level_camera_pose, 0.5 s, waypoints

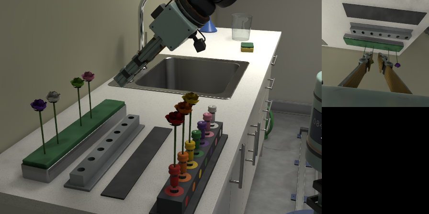R -91 333 1038, -66 72 24, -34 0 -94, 22. Base. Camera 562, 0 38 93, 100 0 0
R477583509434572524466500406022 B500500500

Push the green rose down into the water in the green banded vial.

R451604524434571524466500406022
